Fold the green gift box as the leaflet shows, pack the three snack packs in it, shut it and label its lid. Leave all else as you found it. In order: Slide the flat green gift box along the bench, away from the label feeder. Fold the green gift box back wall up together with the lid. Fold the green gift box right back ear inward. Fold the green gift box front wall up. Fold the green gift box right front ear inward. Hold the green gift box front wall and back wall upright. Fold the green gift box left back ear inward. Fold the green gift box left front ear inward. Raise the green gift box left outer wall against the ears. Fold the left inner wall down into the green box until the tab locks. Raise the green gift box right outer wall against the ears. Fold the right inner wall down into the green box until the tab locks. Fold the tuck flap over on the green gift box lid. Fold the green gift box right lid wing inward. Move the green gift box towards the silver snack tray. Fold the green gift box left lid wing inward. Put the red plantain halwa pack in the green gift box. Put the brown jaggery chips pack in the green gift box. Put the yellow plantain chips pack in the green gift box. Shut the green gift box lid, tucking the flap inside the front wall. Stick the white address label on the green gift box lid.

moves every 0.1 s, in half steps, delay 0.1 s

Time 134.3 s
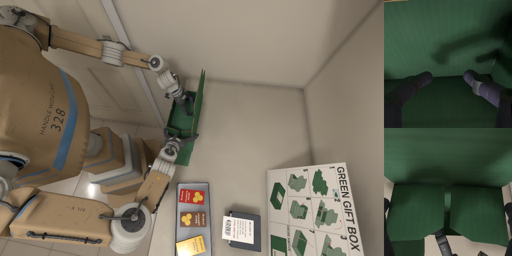C565 R477696335515567573402500519126t500418642i500581643e455616239 L491695369542591493521498598039t500528646i500472646e409629399

hold
hold
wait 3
R497496500
hold
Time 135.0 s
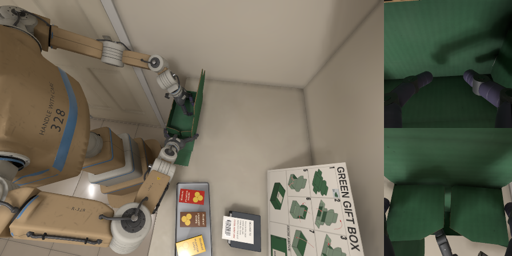C565 R477696335515567573402500519126t500418642i500581643e455616239 L491695369542591493521498598039t500528646i500472646e409629399

R498498501
R498498501
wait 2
Rt500501500i500499500 L497500502
Rt500493495i500507495 L495514506500498500500
R497496500497500500500 L494528512500496500500
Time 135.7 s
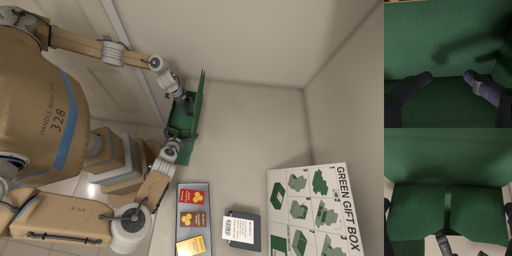C565 R477696335515567573402500519126t500418642i500581643e455616239 L491695369542591493521498598039t500528646i500472646e409629399

R495490493487500502500 L494530509
R494482485475500506500t500502501i500499500 L495526503
R495478479469500508500i500498501 L494516502
R498478480469502508500t500505503i500495503
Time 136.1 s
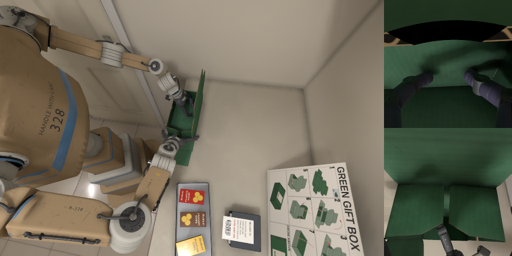C565 R476694332513575565402500520126t500413638i500586639e457612240 L490700370542590493519499598038t500529646i500473645e408630398

R496480481483508510500t500504502i500495502 Lt500497500i500503501
R490478480495514513500t500504503i500496503 Lt500492498i500511498
R488480479502518513500t500503502i500497502 Lt500487497i500518496
R489478481505520514500t500503502i500498502
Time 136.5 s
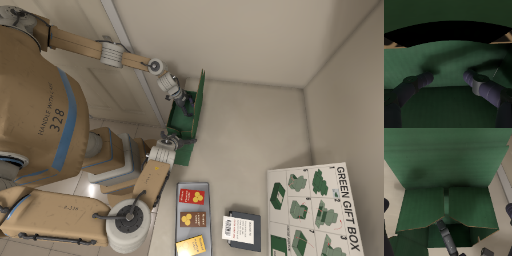C565 R475690328511582556404495527126t500418642i500582642e459606241 L491700370542590493519498598033t500527645i500477644e408630398

R487480482505518514500t500504502i500496502 Lt500492499i500508499
R486480483506518513500i500496502 Lt500506502i500485504
R486480483506518513500t500503502i500496503 L491512494t500508503
R486482483505520514500t500503502 Lt500508503
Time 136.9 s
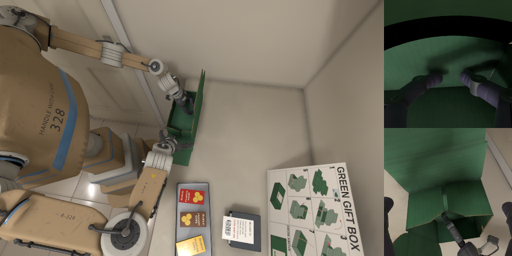C565 R473687324511581558409484539126t500422644i500578644e458605235 L491700371543590495519497598024t500524644i500484644e408630398

R486484488505520514500t500503502i500496502 Lt500507503i500487503
R487484492506518513500t500504501i500493501 Li500488503
R488484494506518513500t500504501 Lt500507503i500487504
R488484496505520514500t500504500i500495500 Li500487504
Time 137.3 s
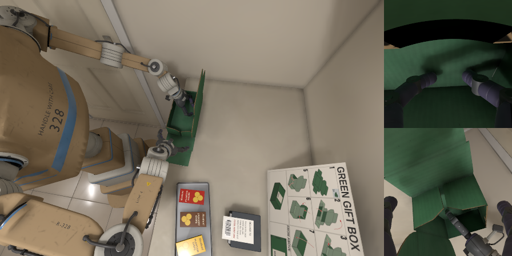C565 R470683321512580559418474551126t500427646i500571647e456605230 L491700370543590494519497598032t500526645i500478644e408630398

R487484499506522515500t500504500i500495500 Li500486504
R484484502510524517500t500504500i500495500e495498486 Lt500508502i500486503
R479484505513526518500t500504500i500495500 Li500485503
R476482505513526518500t500503500i500495500 Lt500509502i500484504
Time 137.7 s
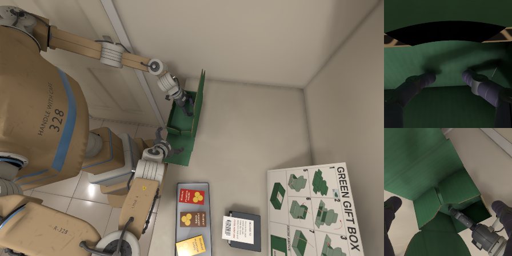C565 R467680321513577562431462562116t500432646i500565647e455605226 L491700370543590494519498598033t500526646i500476645e408630398

R473484504513526518500t500503500i500496500 Li500484504
R473484507513528518500t500508500i500495500 Lt500510502i500483504
R473484507513528518500t500501500 Li500482504
R475486506513528518500t500504501i500490501 Li500481504
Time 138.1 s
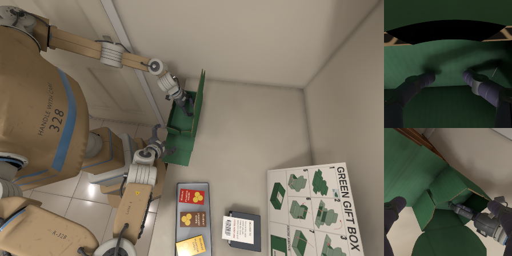C565 R462677322516573566451448570103t500439647i500559647e453607223 L491699370542590494519498598035t500527646i500476646e408630398

R478488503513528518500t500502500i500496500
R482490503513528518500t500509499i500496500 Lt500509501i500480503
R487494502514528520500t500501500i500496500 Li500480503
R492498496514528520500t500504500i500489500 Li500479503
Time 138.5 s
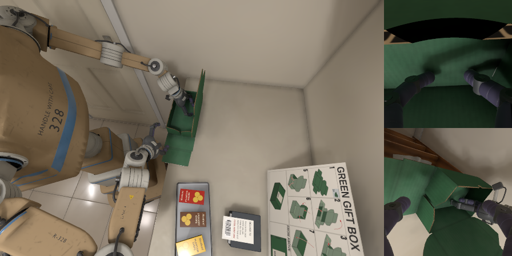C565 R458675323520569569474436572092t500444646i500553647e450610220 L491699370542590493519498598038t500530646i500475646e408630398

R497502485516528518500t500502500i500497500 Li500479503
R497508475516530518500t500509499i500498499 Lt500505501i500479503
R498514462515530521500t500503500i500495500 Li500479503
R499516454515530521500t500502500i500497500 Lt500504501i500478503
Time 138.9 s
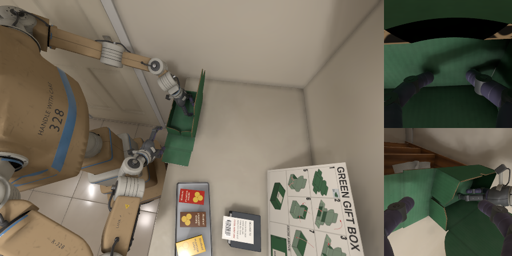C565 R458677319525565571499426568081t500450646i500547647e445614215 L491699371542590493519499598041t500531646i500474646e408630398

R502520447515530521500t500503500 Lt500503501
R504522448516526518500t500504500
R504514465510518510500t500504500 Lt500502501i500478503
R501504487t500501500i500496500
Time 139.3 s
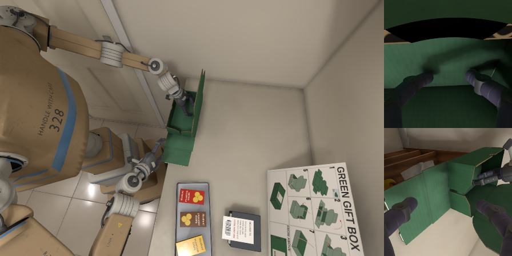C565 R459681308531562572523421557075t500453646i500544647e437616205 L491699371542590493519499598041t500531646i500473646e408630398

Rt500505500i500489499 Lt500502501i500477504
Rt500502500i500497500 Lt500501501
Ri500504500
Lt500501500
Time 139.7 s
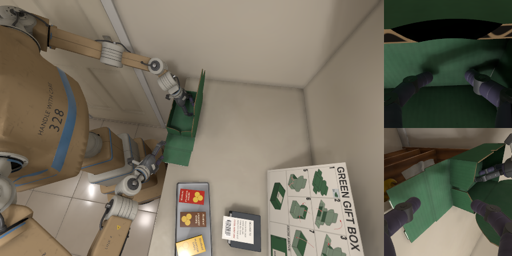C565 R459681308532561572524421557066t500456646i500538646e435616204 L491699371542590493519499598041t500530647i500473646e408630398

R498498504
Lt500501500
Li500477503
R498498501 Lt500500499
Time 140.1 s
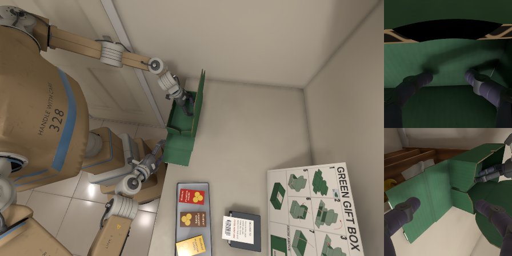C565 R459681308532561572524421557071t500456646i500544647e435616205 L491699371542590493519499598041t500530646i500472646e408630399

Lt500499500
hold
R494516482e495496493 Lt500499500
R491548450
R494570450 Lt500499500
R504574488
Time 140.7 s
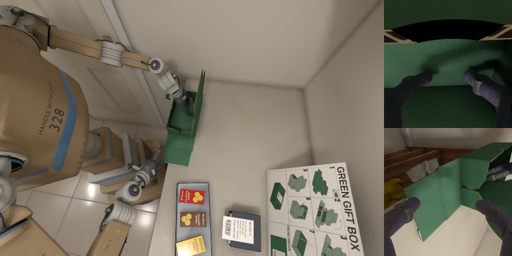C565 R458688302531562572524421557071t500456646i500544647e433616203 L491699371542590492519499598040t500529646i500472646e408630399

R512560531
R513536560
R509498555498500501500
R504462529
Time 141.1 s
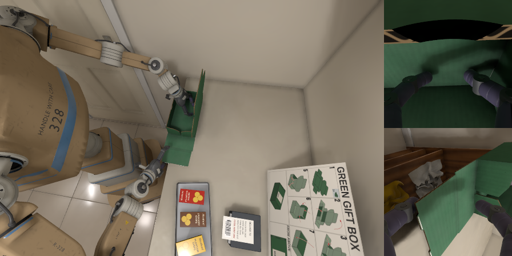C565 R460699309531561573524421556071t500456646i500544647e434624209 L491699371542590492519499598040t500529646i500472646e408630399

R505430514497496502500
R510408517491490504500e540438498
R519402533486486505500e558432523
R526402550483484504500e569432549
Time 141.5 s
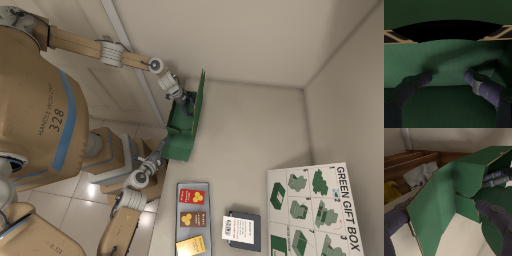C565 R462684313527565571523424561072t500455646i500544647e440618210 L491699371542590493518499598040t500529646i500472646e408630399

R529414565485484506500e571438572
R536422578486486505500e569440593 Lt500499499
R532442580488488504500t500501499
R524458579490490503500
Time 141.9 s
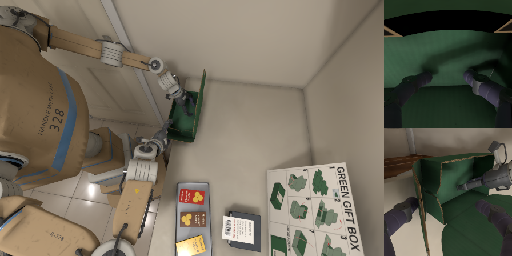C565 R469668327517572567518431570073t500454646i500544647e453606223 L491699371542590492519499598039t500528646i500472646e408630399

R515474573493494500500t500502499
R513482570493494500500t500502500 Lt500501501
R506490533
R494498477498498501500t500502501 Li500479503
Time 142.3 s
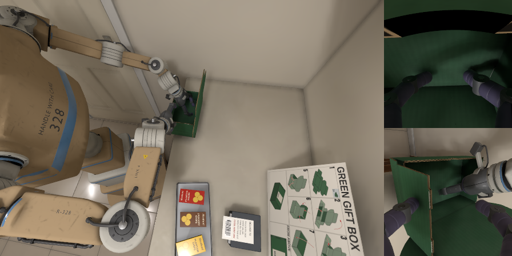C565 R472663342513576563515436575072t500455645i500544647e460600242 L491699371542590492519500598040t500528646i500472646e408630399

R486510432t500504500i500496500 Li500479503
R483524414t500507500i500490500
R482540420e475514427
R485550434t500499500i500501500e474520440 Lt500501500
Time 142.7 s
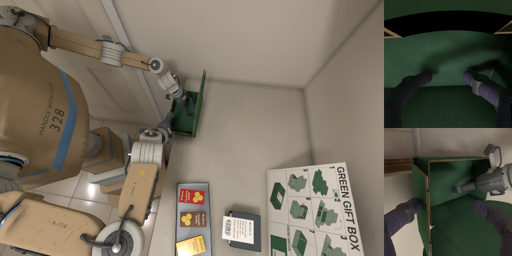C565 R470667328513577563515436575061t500460646i500538647e458601233 L491699371542590492519500598040t500528646i500472646e408630399

R489552447t500499500i500504500 Li500479503
R488548449
R485534442497500500500t500503500i500495500
R483514428491500501500t500507500i500487499 Li500480503
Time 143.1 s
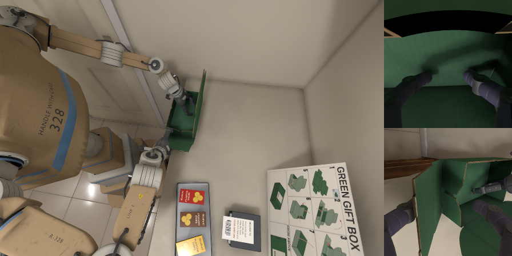C565 R467677317512577563515436575063t500460646i500540647e452606221 L491699371542590492519500598040t500528646i500472646e408630399

R484500416490500503500t500505500i500496500 Lt500501500
R482492410490500503500t500505500i500495500
R485490430491500501500t500501500i500503500
R491494467
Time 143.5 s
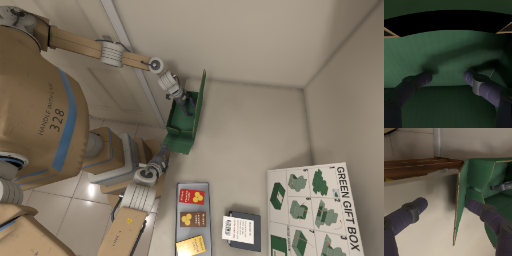C565 R464678299512581557516441579049t500466646i500532646e445603209 L491699371542590492519500598040t500528646i500472646e408630399

R498498494t500499500i500503500
Li500479504
hold
R498516494
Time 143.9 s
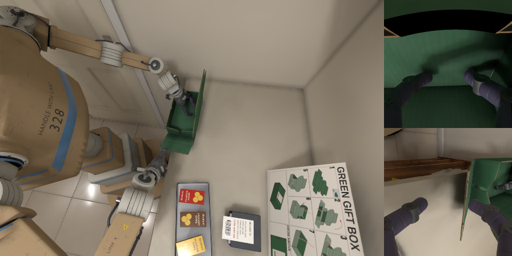C565 R463677297511582556516442580052t500465646i500534646e443602206 L491699371542590492519500598040t500529646i500472646e408630399

R496550483
R498558497e503522510
R505534531e523518535
R511494561e536508551
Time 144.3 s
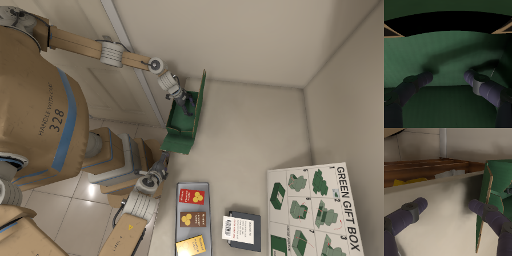C565 R463687296511582556516443580052t500465646i500534646e443605207 L491699371542590492519500598039t500529646i500473647e408630399

R512464575e541498557 Li500478503
R514448581
R515448590
R516466592
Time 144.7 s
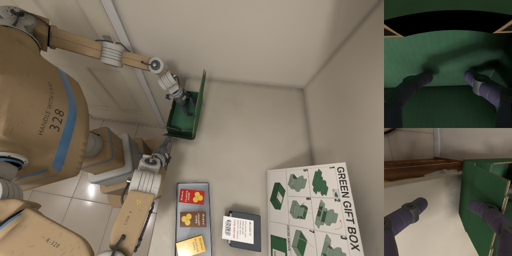C565 R466679312511582557516442580052t500465646i500534646e451605218 L491699371542590492519500598040t500529646i500472647e408630399

R515492583 Li500478503
R513510570i500500501
R511518556497500500500
R509520547493500497500t500502500i500497500
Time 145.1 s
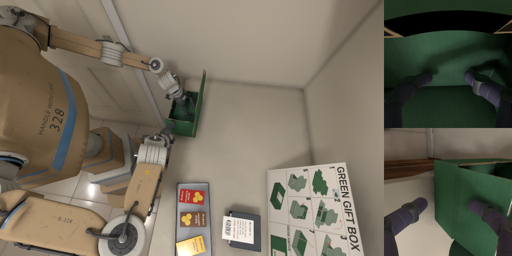C565 R469679328511582556516443580051t500465646i500533647e457605235 L491699371542590492519500598040t500529646i500472647e408630399

R509522540488500496500t500507499i500492498
R510526535486504490500t500510498i500488497
R514528530490512483500t500511498i500485497
R517528520490518475500t500497501i500505502e499512550
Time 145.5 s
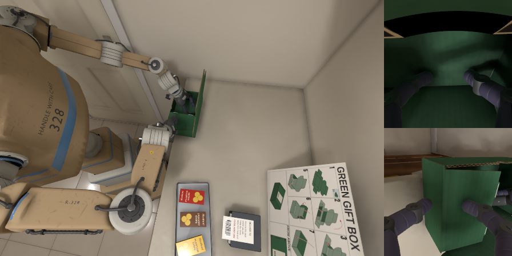C565 R472684337516585550515448584033t500474644i500524644e459607248 L491699371542590492519500598040t500529646i500472647e408630399

R518526512486520473500t500494502i500510504
R520522508481518474500i500511504
R521524505477514477500i500505502 Li500479503
R522522504472512481500t500504499i500492498
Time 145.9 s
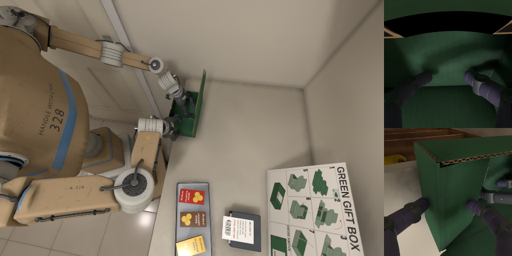C565 R476689339537585537517455588048t500468646i500533648e459609260 L491699371542590492519500598040t500529646i500472647e408630399

R521524502467510482500t500507499i500486497
R517522500468508483500
R515520497472506485500t500508499i500492499
R514516495477506489500t500509498i500496499
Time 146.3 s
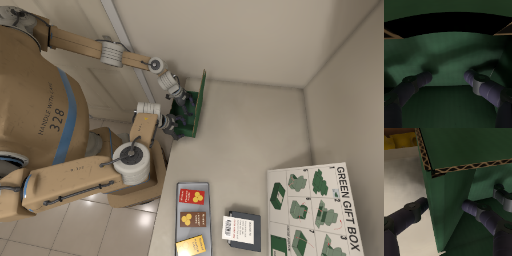C565 R481694339549586515518473595039t500468646i500524646e454611277 L491699371542590492519500598040t500529646i500472647e408630399

R513518494480504490500t500509498i500496499
R509516491482502488500i500495499
R506508491485500489500t500510498i500492498 Li500480503
R505504489489498491500t500510498i500490498
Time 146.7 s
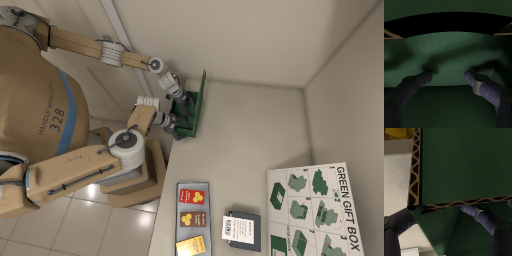C565 R483697338555583502519485597032t500473645i500522645e448613287 L491699371542590492519500598040t500529646i500472647e408630399

R504504488490496493500t500510498i500489498 Lt500499500
R504504488490496493500t500510498i500489497
R504502488489498491500t500509498i500490497
R504502488491498494500t500509498i500489497
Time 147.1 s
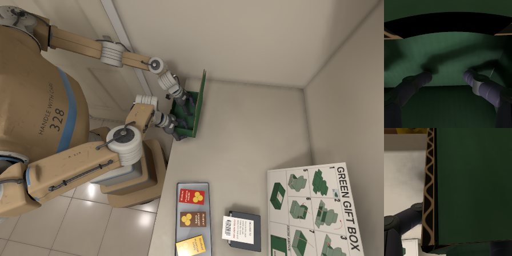C565 R483697337559581498516491598023t500478644i500518645e446614291 L491699371543590492519500598040t500528646i500472647e408630399

Rt500508498
R505502489497500500500 Lt500501500
hold
Li500481503
hold
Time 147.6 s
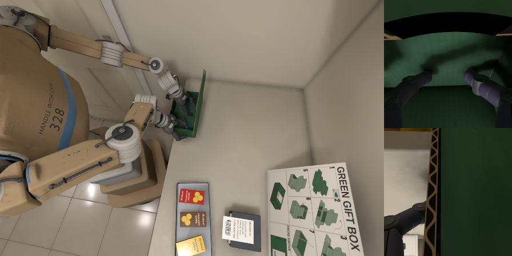C565 R483697336561579495515494599022t500480644i500519645e444614293 L491699371543590492518500598040t500528646i500471647e408630399

hold
Li500482503
hold
Lt500501501
hold
R505502489503496498500t500515494i500475490
R506502488512490496500t500519492i500470486
R507500485518486494500t500521491i500469485e538488446
R504500485518484494500t500521491i500469485 Li500483503
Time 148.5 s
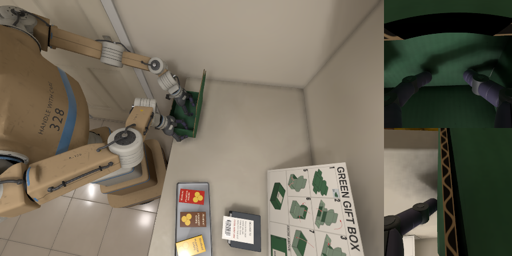C565 R484697336563578503510488599019t500481644i500517644e447614289 L491699371543590492518500598040t500528646i500471647e408630398

R502498489521482495500t500521491i500468484 Lt500501500
R500498490521482495500t500521491i500468483
R501496492517486496500t500522490i500470483 Li500486502
Rt500522490i500474485
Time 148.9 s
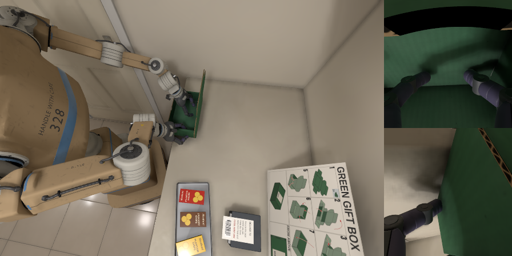C565 R484698334565574521498475597004t500487642i500507642e454611278 L491699371543590492518500598042t500529646i500469647e408630399

R502494499504496499500i500472483 Li500487502
Rt500522489i500470481 Li500488502
Ri500469480 Lt500501499
Rt500523488i500468479 Li500489502
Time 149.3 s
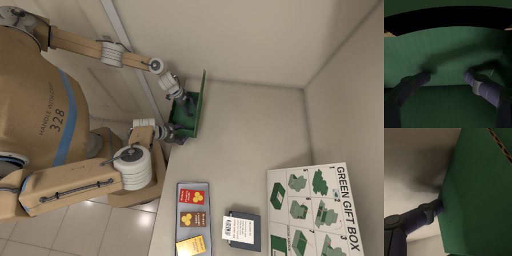C565 R484698334564573524495473596003t500488643i500508644e455610275 L491699371543590492518500598042t500529646i500470647e408630399

Rt500524487i500468477 Li500489503
Ri500467477 Li500489503
Rt500525486i500466475 Li500490503
Lt500500501
Ri500465474
R501496502493498497500t500521490i500471481 Li500490503
R505496504481496494500t500515493i500477487 Lt500499500i500491503
R506498505471494491500t500512495i500482490
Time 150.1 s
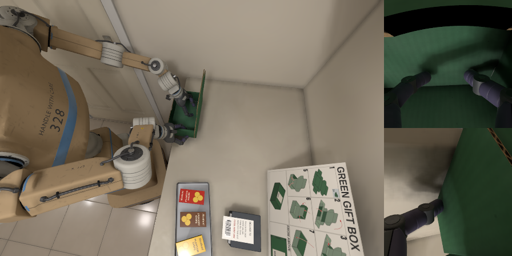C565 R484698334565573522494476597003t500488643i500508644e455610276 L491699370543590492518500598042t500529646i500470647e408630399

R508498504469494490500t500510496i500485492 Lt500499500i500492503
R507500503467494492500t500509497i500488494
R507504503466492490500t500508497i500490495
R504506502470494489500t500507498i500491496
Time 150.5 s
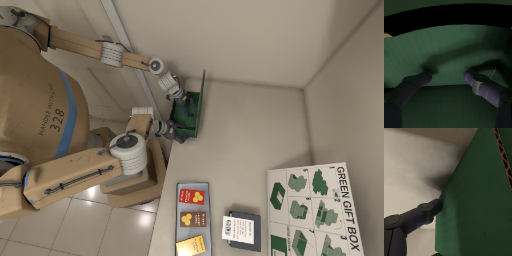C565 R485698334568573508489500599004t500487644i500508643e450612285 L491699370543590492518500598040t500528646i500471647e408630398

R503510500479496488500i500493497 Li500491503
R503514500486498488500t500507498
R502518499492498489500t500507498i500494498
R499520498496498491500i500493497e481528504 Li500491502
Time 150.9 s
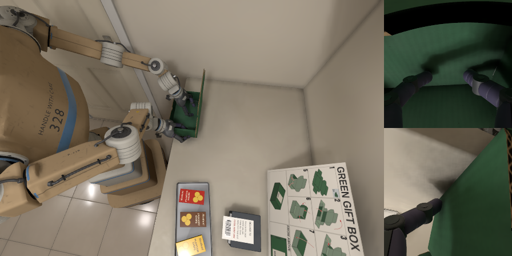C565 R486699334574567500487514598005t500486644i500508643e443616293 L491699370543590492518500598039t500528646i500472647e408630398

R497526500496500488500e478534503 Li500491502
R497528500e474534509
Rt500506498
hold
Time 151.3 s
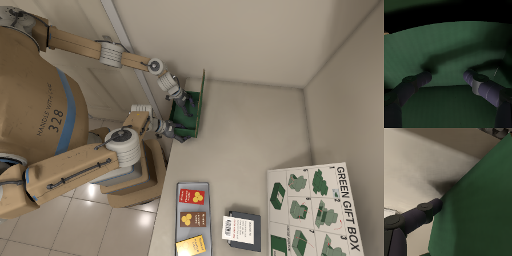C565 R486700334574567502486514598005t500486644i500508643e444617292 L491699370543590492518500598040t500528646i500471647e408630398

Li500493502
Ri500493497 Lt500501500
Li500494502
hold
R497526500 Li500495502
R497532500
R497534500 Li500496502
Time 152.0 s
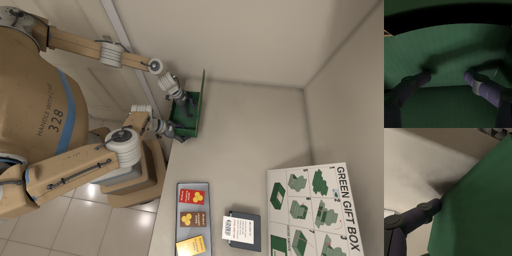C565 R486700334574567502485513598006t500486644i500508643e444617291 L491699370543590492519500598041t500528646i500470647e408630398

Re466538514
R499526498495504489500t500508498i500492497
R502516499493504493500 Li500496502
R504504499493502497500
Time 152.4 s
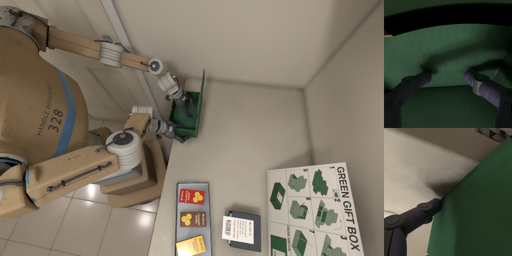C565 R485700334573568503484513598006t500486645i500508643e445618290 L491699370543590492519500598041t500529646i500471647e408630398

R506492498496500501500 Li500497502
R509486499500504503500
R506486498502508503500
R500488500502510503500t500509497i500489496 Li500499503
